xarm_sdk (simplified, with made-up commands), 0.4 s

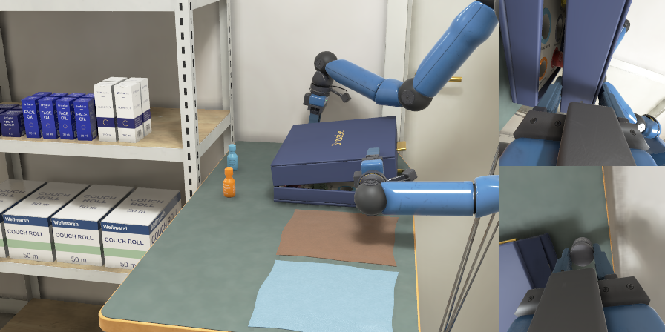R 572 -463 74, 17 0 -98, -3 -100 0, 42. L 353 -12 116, 0 -100 -1, 12 -1 99, 68. Base. Camera 310 1544 661, 22 -92 -33, -97 -22 -2
right.set_servo_cartesian([571.9, -462.8, 74.2, -180.0, -10.1, -1.9])
right.set_gripper_position(384)
left.set_servo_cartesian([352.8, -12.4, 116.2, 90.5, 7.0, 0.2])
left.set_gripper_position(614)
base.move(0.0, 0.0, 0.0)

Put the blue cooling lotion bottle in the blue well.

right.set_servo_cartesian([570.9, -464.1, 52.9, -179.9, -10.0, -1.9])
right.set_gripper_position(361)
left.set_servo_cartesian([353.1, -13.3, 116.8, 90.3, 6.9, 0.2])
left.set_gripper_position(612)
base.move(-0.1, -0.1, 0.0)
